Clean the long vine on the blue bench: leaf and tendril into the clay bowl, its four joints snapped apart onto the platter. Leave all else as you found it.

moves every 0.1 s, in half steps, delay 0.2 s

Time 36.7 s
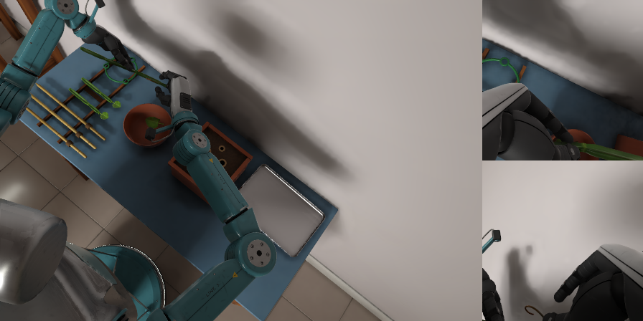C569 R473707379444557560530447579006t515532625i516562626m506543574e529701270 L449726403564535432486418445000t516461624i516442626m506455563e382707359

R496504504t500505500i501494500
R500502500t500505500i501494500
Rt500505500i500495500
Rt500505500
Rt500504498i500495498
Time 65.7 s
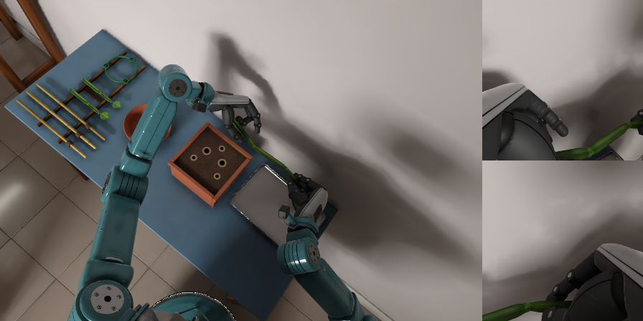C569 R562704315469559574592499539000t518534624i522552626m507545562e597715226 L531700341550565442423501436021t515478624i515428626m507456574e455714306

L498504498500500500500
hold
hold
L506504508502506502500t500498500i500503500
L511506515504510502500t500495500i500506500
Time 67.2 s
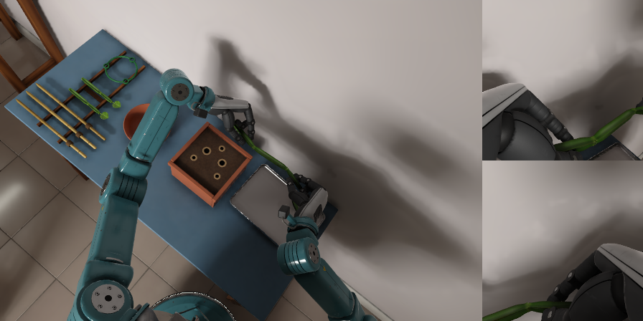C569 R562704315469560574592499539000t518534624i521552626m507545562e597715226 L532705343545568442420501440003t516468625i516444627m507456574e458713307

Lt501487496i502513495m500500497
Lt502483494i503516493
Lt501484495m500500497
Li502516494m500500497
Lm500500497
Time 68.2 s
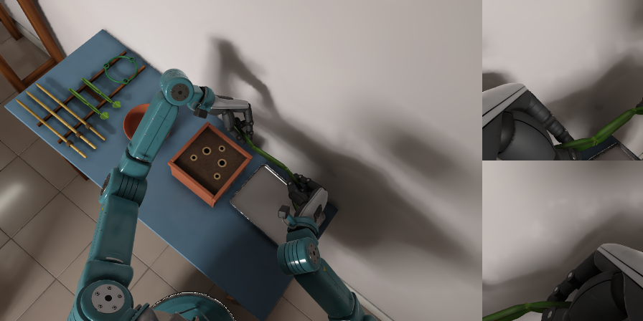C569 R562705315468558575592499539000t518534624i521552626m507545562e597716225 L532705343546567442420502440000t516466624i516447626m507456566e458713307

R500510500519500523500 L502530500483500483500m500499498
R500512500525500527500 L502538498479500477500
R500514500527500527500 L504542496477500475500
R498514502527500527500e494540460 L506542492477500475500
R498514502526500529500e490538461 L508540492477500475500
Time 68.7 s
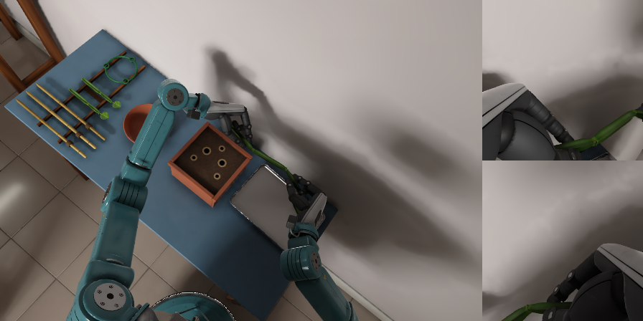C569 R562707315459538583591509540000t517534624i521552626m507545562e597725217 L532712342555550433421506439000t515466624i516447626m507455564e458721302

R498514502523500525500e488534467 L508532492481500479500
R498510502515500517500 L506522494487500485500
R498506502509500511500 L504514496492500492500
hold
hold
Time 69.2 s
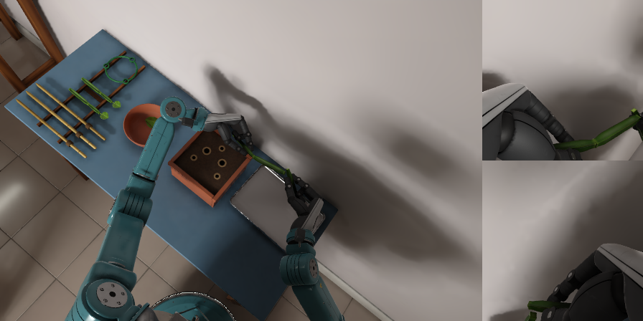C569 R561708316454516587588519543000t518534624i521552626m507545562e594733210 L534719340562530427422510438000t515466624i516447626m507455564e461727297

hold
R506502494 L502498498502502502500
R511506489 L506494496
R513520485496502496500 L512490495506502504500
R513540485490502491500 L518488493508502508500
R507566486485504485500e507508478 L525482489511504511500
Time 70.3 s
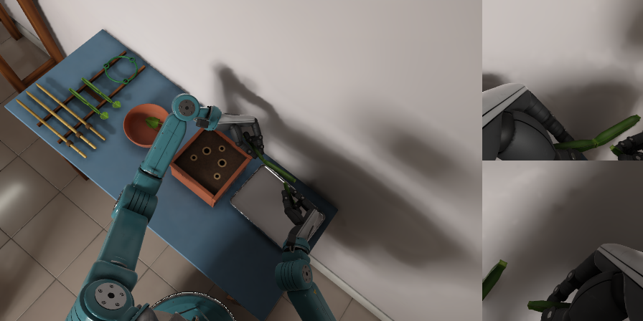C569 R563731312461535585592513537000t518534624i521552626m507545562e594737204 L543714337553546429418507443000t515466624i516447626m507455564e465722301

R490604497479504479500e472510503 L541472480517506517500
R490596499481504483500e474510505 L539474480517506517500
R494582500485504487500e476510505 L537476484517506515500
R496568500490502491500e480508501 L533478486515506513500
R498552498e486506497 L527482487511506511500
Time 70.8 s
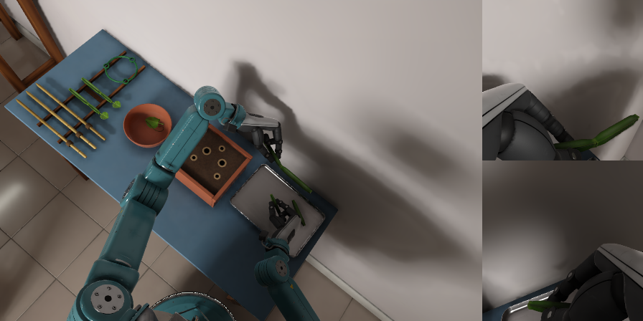C569 R561759311473556578595501532000t518534624i521552626m507545562e587740204 L553708332541564435414503449000t516466624i516447626m507455563e472714305

R498538498e492504498 L521486489508504508500
R500524500 L516490493506502506500
R500516500 L510494497
L504496498502500502500
R500502500
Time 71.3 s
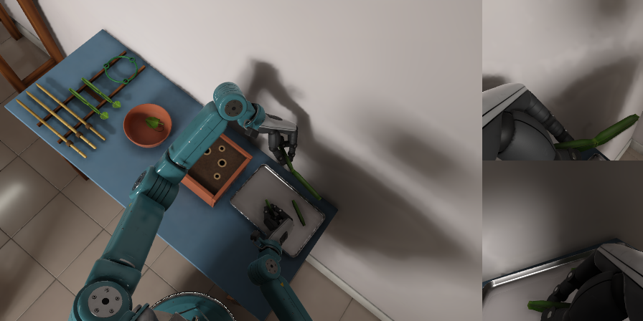C569 R560770311475559577595500531000t518534624i521552626m507545562e585741204 L559704329532573439412500453000t516466624i516447626m507455563e477709307

hold
L500500500
hold
R500500500t502509497i498491496
Rt500501500i500499500
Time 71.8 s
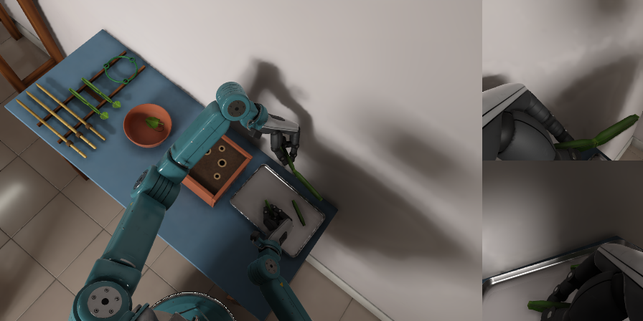C569 R560771311475559577595500531000t518534624i521552626m507545562e585741203 L559704329532573440412499453000t516466624i516447626m507455563e477709307

Rt500499500i501501500
Rt500498500i501501500
Rt500498500i500502500
Rt500498499i500505500m500500501
Rt499493499i500516499m500499505
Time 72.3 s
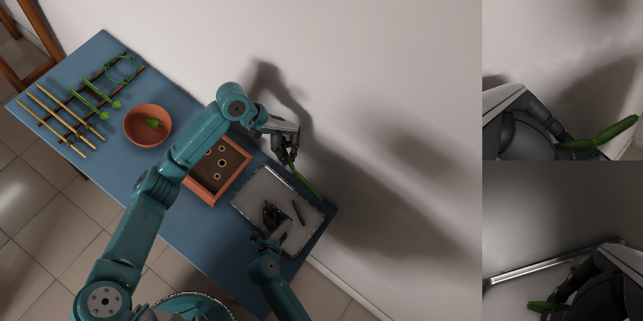C569 R560771311475559577595500531004t518530625i521552626m507545562e585741203 L559704329532573440412499453000t516466624i516447626m507455563e477709307

Rt498487499i497524498m500499506
Rt498485500i496524498m500500506
Rt498492500i495512499m500500506
Rt499499500m500499505
Rm500499504
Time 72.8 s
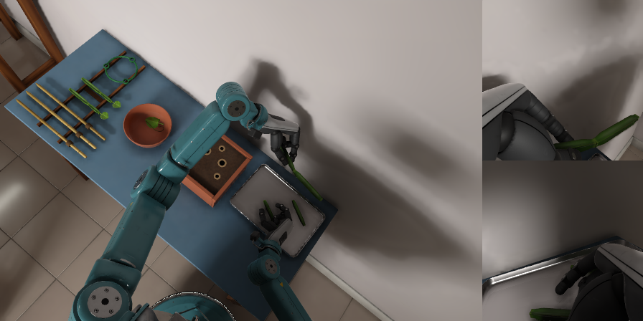C569 R560771311475559577595500531030t516516624i517577625m507545570e585741203 L559704329532573440412499453000t516466624i516447626m507455563e477709307

R500498500t500502500
R500494500
R502484500
R502470500m500500501 L500500500500500498500
R506450498500498500500
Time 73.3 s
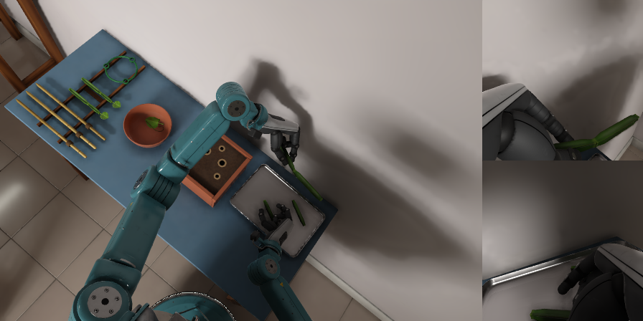C569 R561768311475559577595500531027t515518624i516576625m507544574e585741204 L559704329532573440412499453000t516466624i516447626m507455563e477709307

R512432495498494500500e534486502
R521418489498488500500e552476499
R531410486500482500500e564470495
R537404484500480500500e571462492
R539400482498478500500e573454492
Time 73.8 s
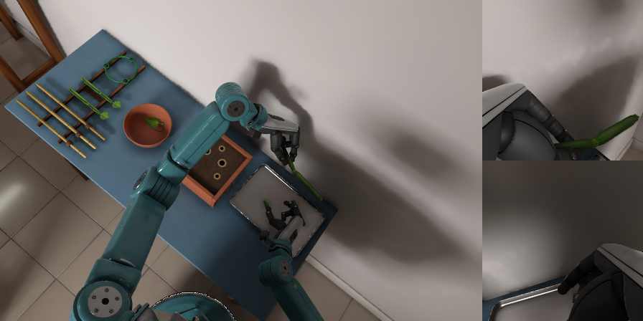C569 R566748308468560573592500540027t515518624i516576625m507543574e595736203 L559704329533573440412500453000t516466624i516447626m507455563e477709307

R541396482498478498500e573448492
R541398480498478498500e571442492
R541400482500478500500e567438490
R541398482500478500500
R539404482498478500500
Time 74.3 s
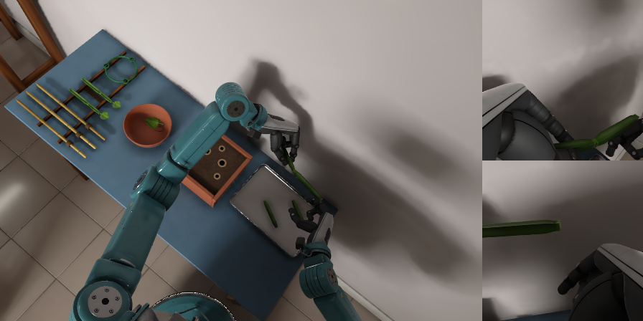C569 R575724304456561566583500556027t515518624i516576625m507544574e614722201 L559704329533573440412500453000t516466624i516447626m507455563e477709307

R533416484498480500500
R527436487500484500500
R518456493500490500500
R510474497
hold
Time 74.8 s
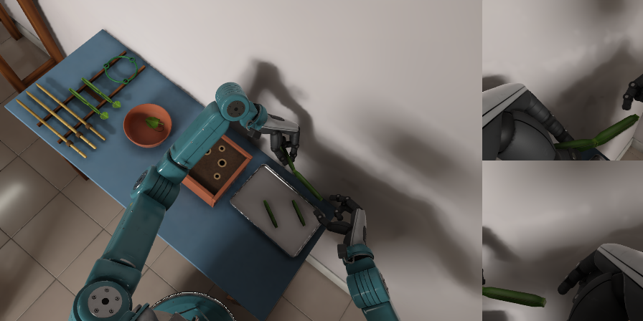C569 R583704300446561558573500568027t515518624i516576625m507544574e623710199 L559704329533573440412500453000t516466624i516447626m507455563e477709307

hold
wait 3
R500502500
hold
hold
R500500502500498500500
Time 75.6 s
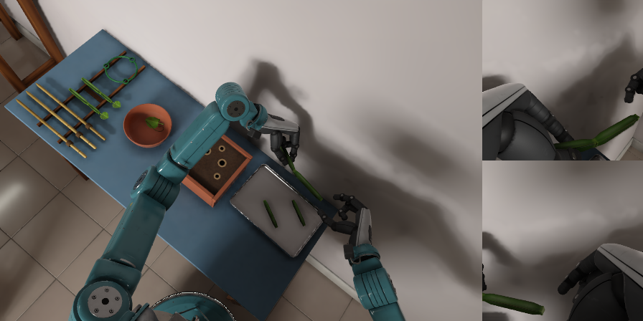C569 R583704299446561558573500568027t515518624i516576625m507544574e624709199 L559704329533573440412500453000t516466624i516447626m507455563e477709307

hold
hold
R491500510t500504500i500496500e497494512
R479502521
R462504538t500504500
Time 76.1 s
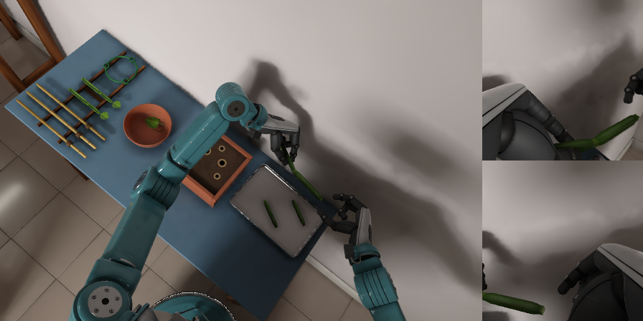C569 R583704300446561557573500569027t515518624i516576625m507544574e624709199 L559704329533573440412500453000t516466624i516447626m507455563e477709307

R451506551t500504500i500497500
R447506553
R451504549t500503500i500497500
R464502536t499503500i499497500
R477500525500500500500t499503500e485492527
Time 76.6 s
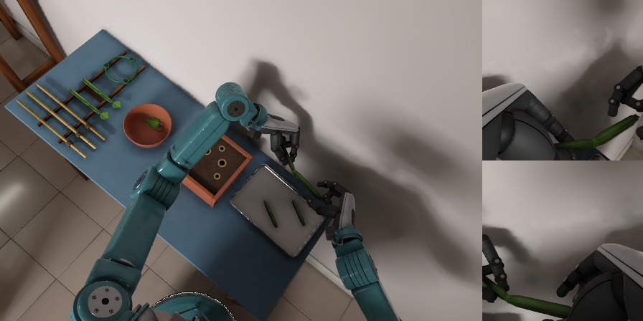C569 R572705311446562557572500569018t516524624i516570625m507544574e615710213 L559704329533573440412500453000t516466624i516447626m507455563e477709307

R489500513t500503500i500497500
R496500506t500504500i500497500
Ri500497500
Rt500504500i500497500
Rt500503500i500497500
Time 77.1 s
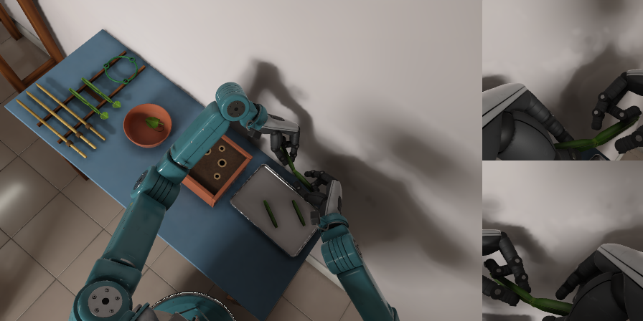C569 R567705316446562557572500569012t515528624i515566625m507543574e613709217 L559704329533573440412500453000t516466624i516447626m507455563e477709307

Rt500503500i500496500
Rt500503500
Rt500503500i501496500
Rt500503500i501496500
Rt500504500
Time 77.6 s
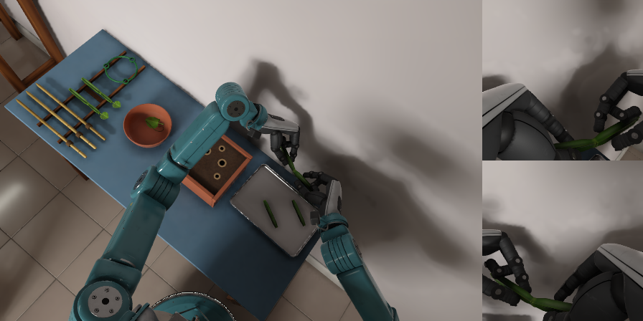C569 R567705316446562557572500569005t515533624i515562625m507544574e613709217 L559704329533573440412500453000t516466624i516447626m507455563e477709307

Ri500496500
Rt500499500i499500500
Rt500505498i500495498m500500499
Rt501511496i502489496m500500497
Rt501515495i502486495
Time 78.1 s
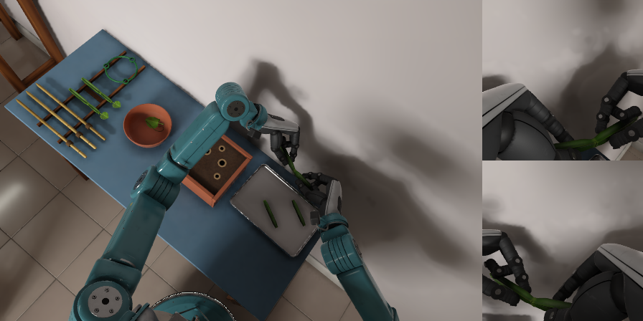C569 R567705316446562557572500569001t515535624i516558625m507544574e613709217 L559704329533573440412500453000t516466624i516447626m507455563e477709307

Rm500500497
Rt501514495i502487495m500500497
Rm500500497
Rm500500497
Rm500500497
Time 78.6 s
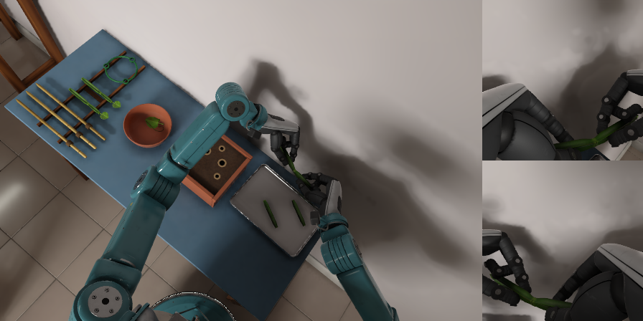C569 R567705316446562557572500569000t516538623i516556625m507544570e613709217 L559704329533573440412500453000t516466624i516447626m507455563e477709307

hold
R500500500502500502500m500500497 L500500500498500498500
R500502498508500504500 L500502502494500496500
R500508498516500509500m500500497 L500506502486500491500
R500512500523500515500 L500510502479500487500
R500514500529500520500 L498512502475500485500
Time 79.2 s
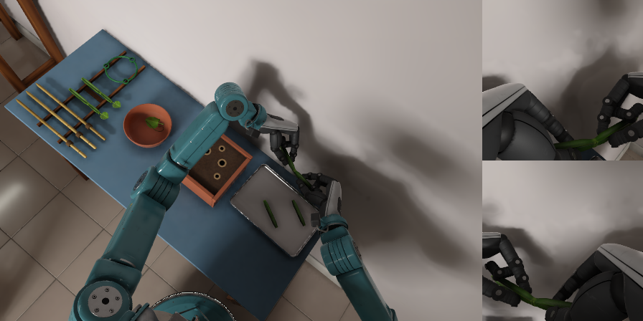C569 R567705316444556560572499569000t516538623i516556625m507544565e613712215 L559704329535569436412501452000t516466624i516447626m507455563e477710306

R500514500533500520500m500501499 L500514500471500482500
R500514502535500520500 L500512500471500482500
R498514502533500520500 L500514498471502482500
R498512504529500518500 L502512498477502485500
R498510504521500513500 L502508496483500489500
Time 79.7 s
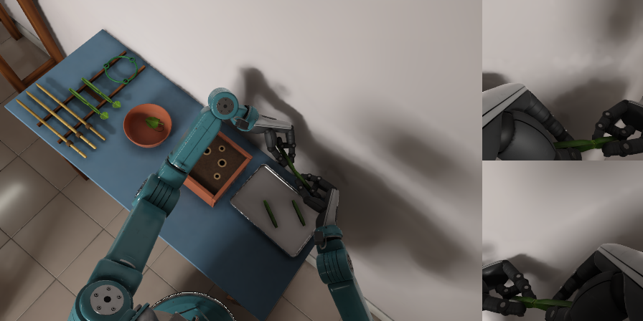C569 R567708316436527572573492568000t516538623i516556625m507545563e607727204 L559707329543545422412502452000t516465624i516447626m507455562e478716303

R498506502512500509500e481520489 L500504500490500493500
R498502500
L500500500498500500500
hold
hold
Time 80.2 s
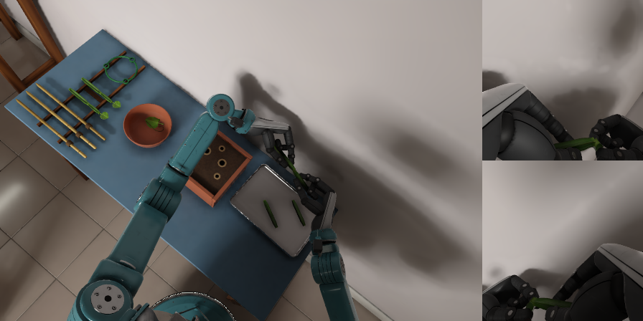C569 R567709317435515574574490567000t516538623i516556625m507545563e603732202 L559707329545536418412503453000t516465624i516447626m507455563e478718302

R502500496 L498500506t500485495
R504502492 L493502510502498500500
R509508488 L491510514502494502500
R509514484498502498500 L491522514502488504500
R511524483494502496500 L495534512504482506500
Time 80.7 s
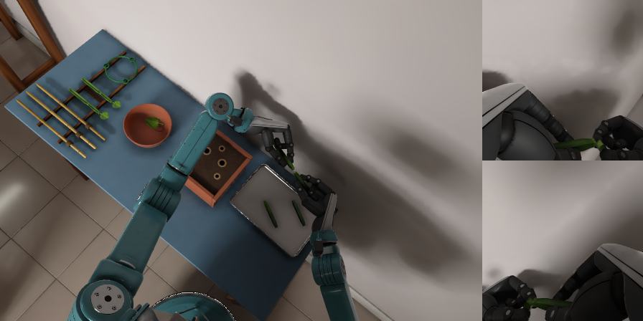C569 R567709315435515574574491567000t516538623i516556625m507545563e603732200 L558708331547536419413503451000t515465624i516447626m507455563e477718302

R511536483490502495500e513500479 L500544504506476508500
R511550485486504493500e511500481 L506554494505470510500
R509560488484504491500e505502482 L509560488505468512500
R507568490482504491500e499504486 L511562487507466512500
R504576492481504489500e497506488 L511562489507466512500
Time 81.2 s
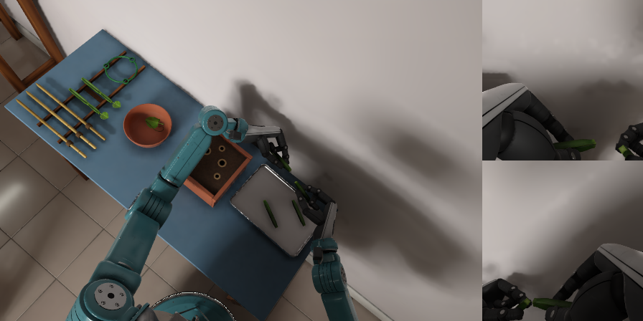C569 R570720311438526574575493566000t516538623i516556625m507545563e605733195 L559721331560544433426498432000t515465624i516447626m507455563e471728295

R504578494481504489500e494508492 L511562487507466512500
R504576496481506489500e494508496 L511562487507466512500
R504574494481506489500 L513560487505466512500
R504574494481504489500 L513560487505468512500
R504574494482504491500 L513562485507468512500
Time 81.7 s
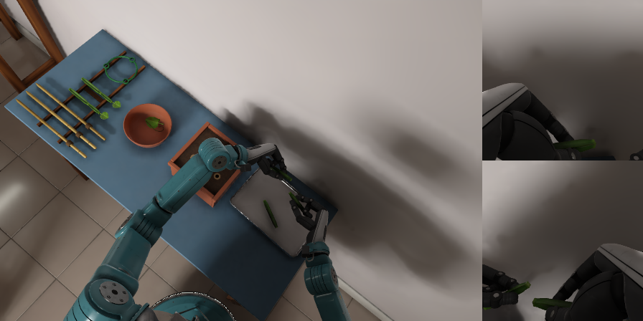C569 R572743309445546570578497563000t516538623i516556625m507545563e604735193 L563739329572556460454496411000t515465624i516447626m507455563e466739283

R504572496482504491500 L513562485507466512500e509530446
R504566496484504491500 L513562487507466512500e504522456
R504558496488504493500 L513562489507466512500e504514466
R502550498490502495500 L511560489507470510500e506512470
R500544498494502498500 L509556490506476508500e509510474
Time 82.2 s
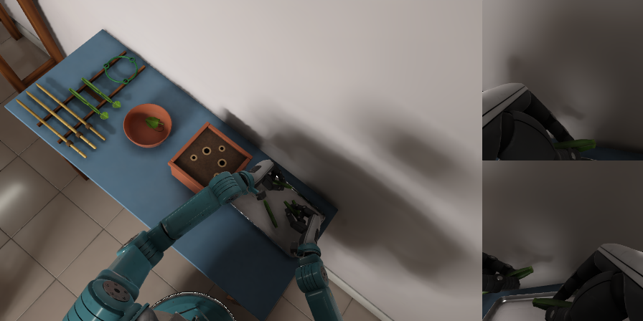C569 R573761308451559565580499561000t516538623i516556625m507545563e600737193 L566756326574566485482498402000t515465624i516447626m507455563e467745271

R500536500 L508552494504482506500t503486495e505506484
R500530500 L504548496504488506500e500502496
R500524500t500512496i502487495 L502540498e494500504
R500518500498500498500 L500532500e492498506
R500512500 L500520502e492496508
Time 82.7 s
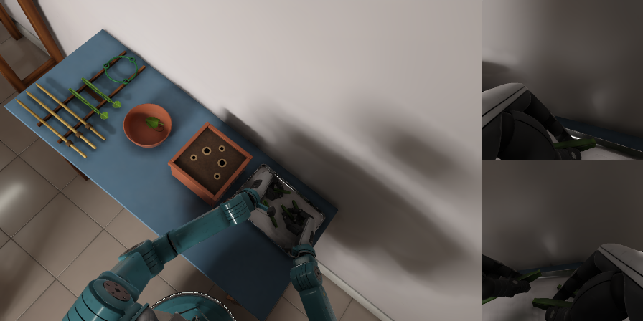C569 R573769308452560564580500560000t516538623i516556625m507545563e597739192 L568767325572569496494500400000t516465624i516447626m507455563e468747268

R500506500500500500500 L500512500e493496510
R500504500 Le496498508
L500504500
hold
hold
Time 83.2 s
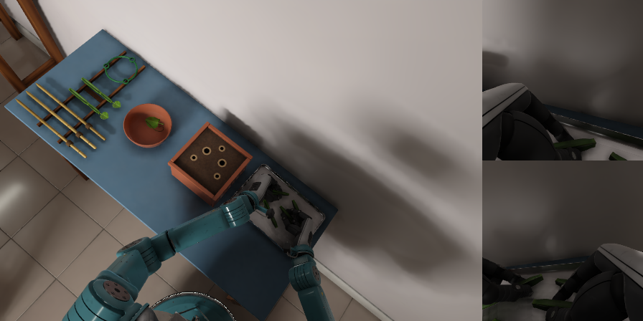C569 R573771308452560564580500560000t515538623i516556625m507545563e597740192 L568771325572569496494501400000t516465624i516447626m507455563e466746270

hold
Rt501506498i501493498 Lt500493498i501508497
Rt501500500i500499500 Lt500499500i500501500
Rt500499500i500501500 Lt500501500i500499500
Rt500498500i500501500 Lt500502500i500499500
Rt500498500i500502500 Lt500502500i500498500
Rt500498500i500503500 Lt501502500i499492501
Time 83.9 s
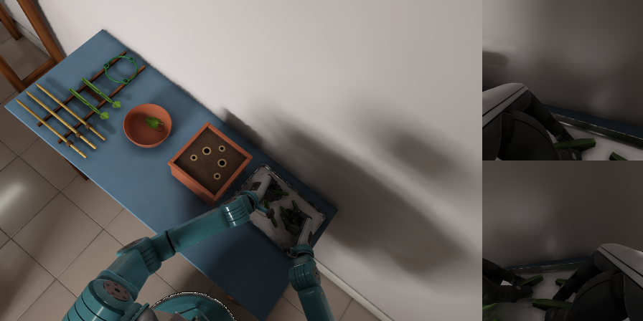C569 R573771308452560564580500560001t515536624i516558625m507545563e597740193 L568771325572569496494501400002t515468624i516447626m507455563e466746270

Rt500491500i499509500m500498503 Lt500508500i498484499m500501504
Rt500486500i499515500m500499503 Lt500515500i499476497m500501506
Rt500484500i499516500m499499507 Lt499518500i499480498m500501508
Rm499500506 Lt500511500
Ri500505500m500500506 Lt500504500i500496501m500500505
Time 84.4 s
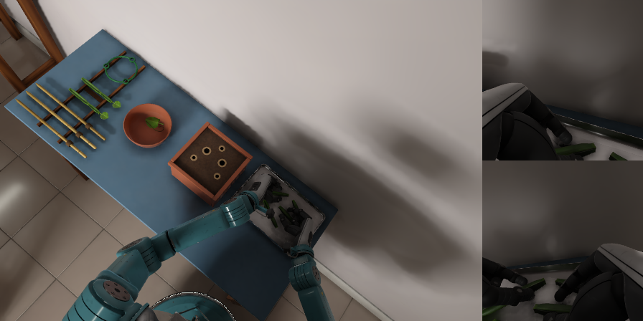C569 R573771308452560564580500560021t515522624i515573625m507544567e597740192 L568771325572569496494501400025t515482624i515426625m507456568e466746270

Rm500500505 Lt500498500
Rm500500503
Lm499500501
L500498500
R500496500 L500496500m500500501
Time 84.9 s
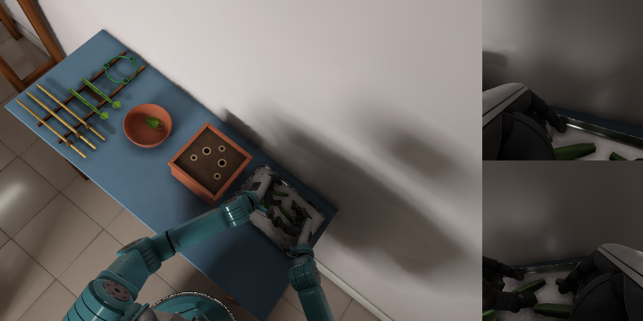C569 R573771308452560564580500560029t515517624i515577625m506543574e597740192 L568771325572569496494501400030t515484624i515422625m506457574e466746270

R500490500t500499500 L498490500
R500480500 L498480500
R500468496 L496468500
R502454492e524486497 L492456500
R503446484 L482448497
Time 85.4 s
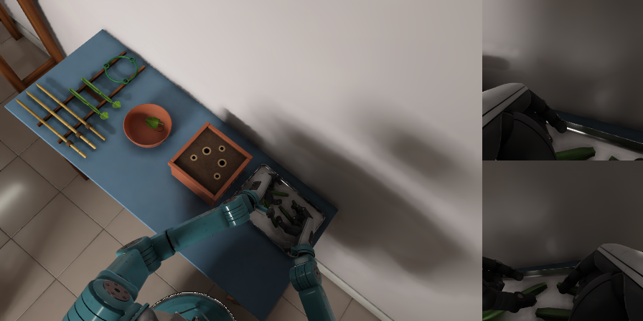C569 R573767308452561564580500560029t515516624i515577625m506543574e598739192 L567767325572569496494500400030t515484624i515422625m506457574e466746270

R503440474 L472440495
R506436464 L464436492
R508434454 L456434492e465492516
R509434450 L450436491e463490518
R509432450e540474472 L448436491e465490518
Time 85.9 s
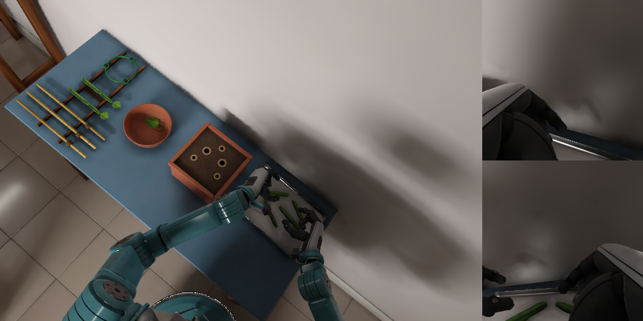C569 R575751300452561564580500560030t515516624i515577625m506543574e606735188 L559751324572569496494501400030t515484624i515422625m506457574e460744273

R508438454 L454440492e471490516
R508448460 L462448492e477488515
R506460468 L470460494e483490513
R503472478 L478472497e487494509
R501484490 L490484499e494496506
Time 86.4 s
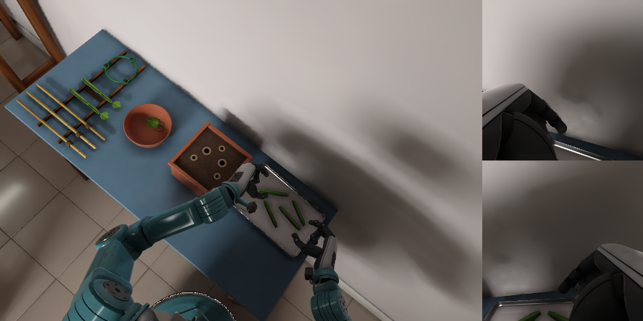C569 R577735288452560564580500560030t515516624i515577625m506543574e614729182 L548736321572569496494501400030t515484624i515422625m506457574e453742277

hold
L500498500
hold
R500500500
hold
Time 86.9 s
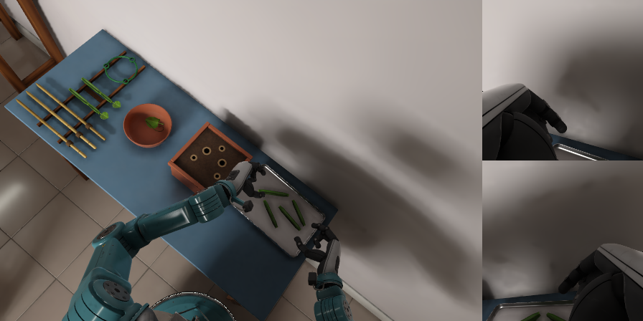C569 R577734287452561564580500560030t515516624i515577625m506543574e615728181 L547734321572569496494501400030t515484624i515422625m506457574e452741278

hold
hold
hold
hold
hold
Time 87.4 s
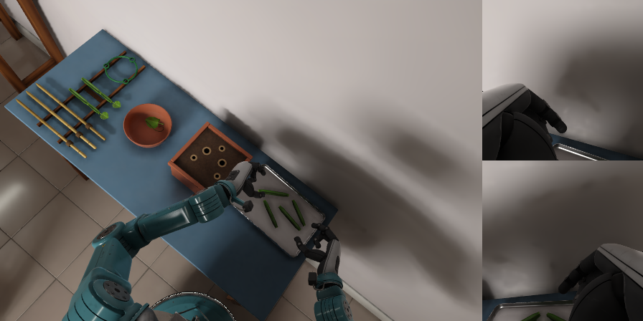C569 R577734287452560564580500560030t515516624i515577625m506543574e615728181 L547734321572569496494501400030t515484624i515422625m506457574e452741278

done
